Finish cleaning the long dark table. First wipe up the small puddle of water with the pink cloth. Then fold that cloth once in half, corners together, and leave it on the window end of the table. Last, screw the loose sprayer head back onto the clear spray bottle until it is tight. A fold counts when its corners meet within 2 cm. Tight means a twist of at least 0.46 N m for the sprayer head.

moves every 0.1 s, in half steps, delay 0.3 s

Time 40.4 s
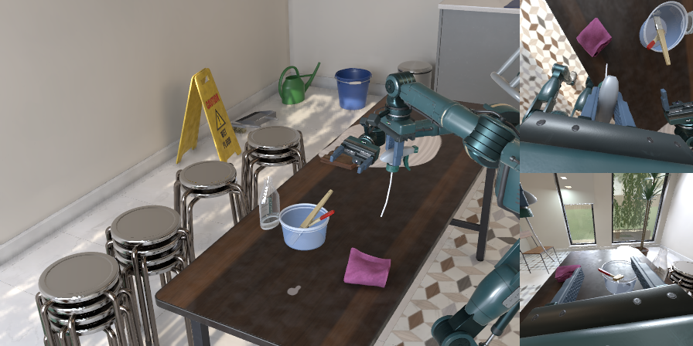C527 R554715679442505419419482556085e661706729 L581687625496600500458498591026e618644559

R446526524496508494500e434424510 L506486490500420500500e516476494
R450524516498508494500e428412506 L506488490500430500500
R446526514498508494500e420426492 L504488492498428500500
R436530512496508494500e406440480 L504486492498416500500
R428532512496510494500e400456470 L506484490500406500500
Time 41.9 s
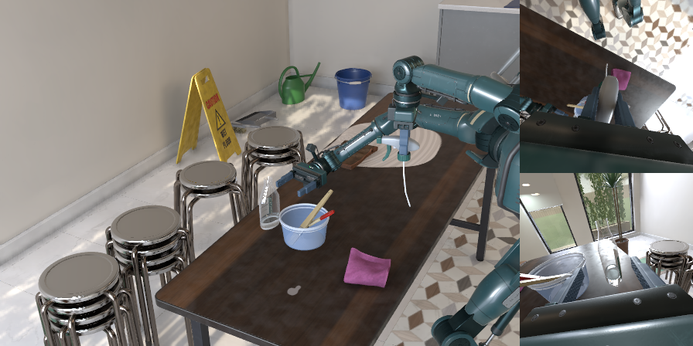C527 R510740688429508431430500572085e610691716 L586675616499600500476500403026e631627557

L508482488498402500500e508492490
L506484488500404500500e508492490
L506484488500404500500e508492490
R500500500 L506486490500416498500e508492494
L504488492500432498500e502496492
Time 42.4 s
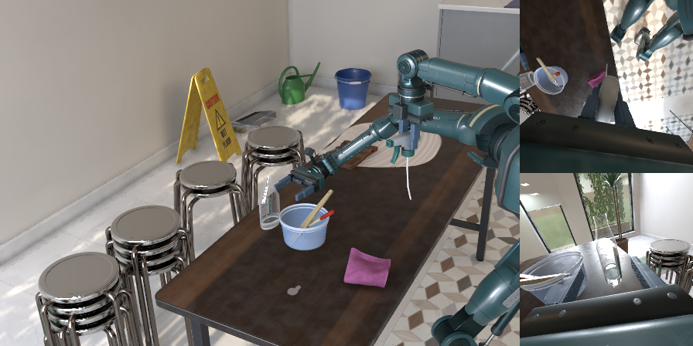C527 R509742687428508431431500572085e608693714 L588671614500600500560500420026e636623557

L502494496500456500500e498500492
L502498498500480500500
hold
hold
hold
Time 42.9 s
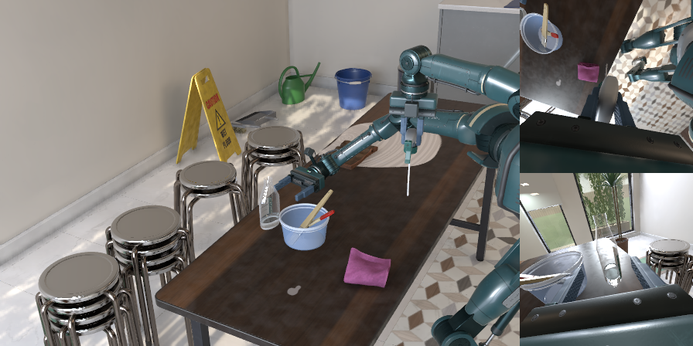C527 R509742687428508431431500572085e608693714 L589668612500600500594500467026e638621555

R482504484500500498495
R462510468500500498480
R452514454
R454514458
R458508460
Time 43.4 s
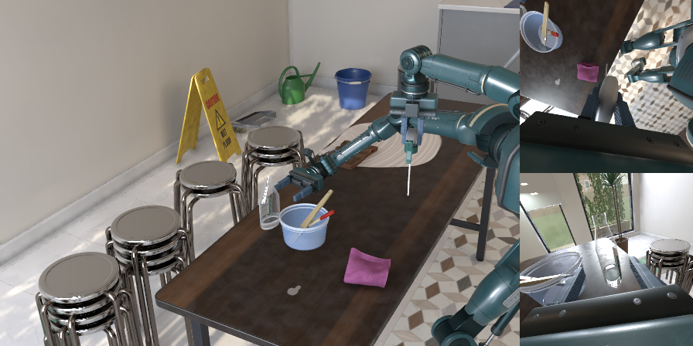C527 R506743685428509431430500572076e607694714 L589668612500600500595500467026e637621555

R462506464
R466504468
R470504472
R482502482
hold
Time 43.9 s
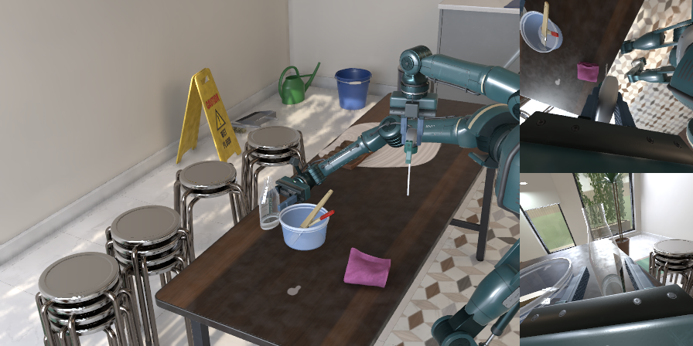C527 R495745674429509431430500572065e598699703 L589668612500600500594500467026e637621555

hold
R500500500500500500460
R498500500500500500460
R500500500500500500460
R500500500500500500460
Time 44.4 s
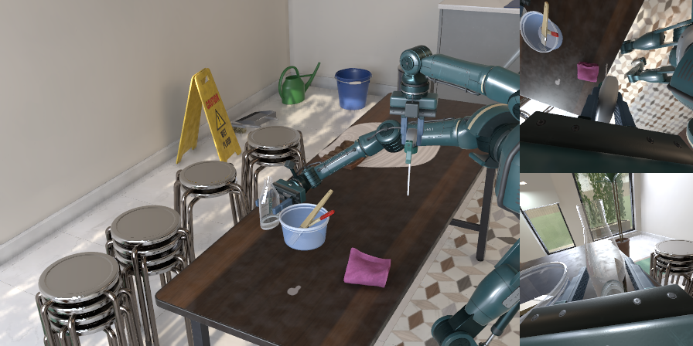C527 R492746671428509431431500572065e595701698 L589668612500600500594500467026e637621555

R500502500500500500490
R500502500500500500490
R500502500500500500490
R500502500500500500490
hold
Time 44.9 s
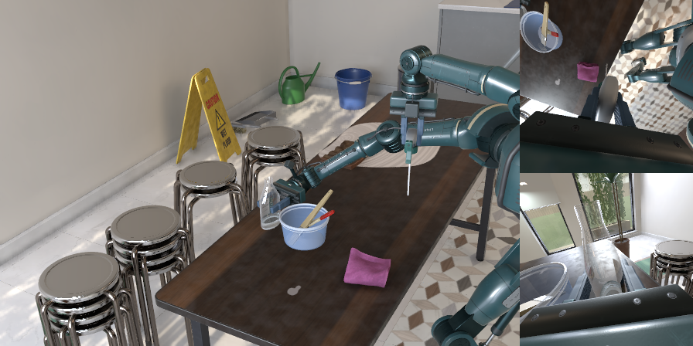C527 R492745671428509431431501572048e595702698 L589668612500600500594500467026e637621555

hold
hold
hold
R510486510
R524472524
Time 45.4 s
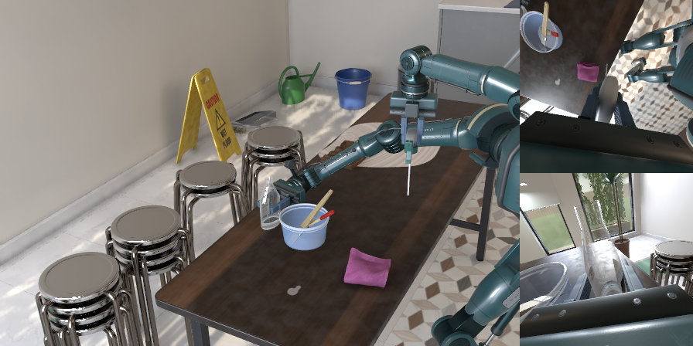C527 R492745671428508431431501572048e595702698 L589668612500600500594500467026e637621555

R544466550e538456560
R562476562500498500500e548460562
R580486562500496500500e564470568
R592490550500494500500e574476568
R604492534500490500500e582480564
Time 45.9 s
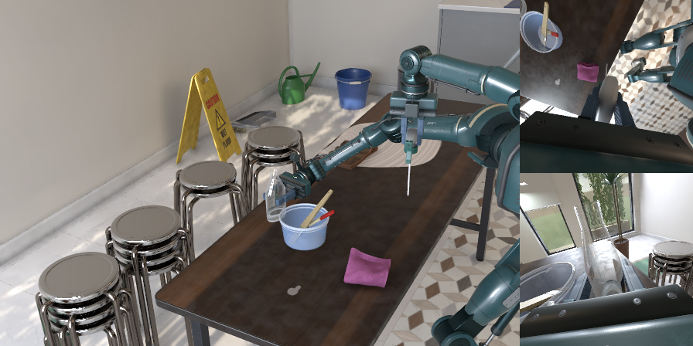C527 R498741678428509431431500572048e599696705 L589668611500600500594500467026e637621555

R608496518500486500500
R612498508500484500500
R612500502500484500500
R612500492500482500500
R612500478498480500500
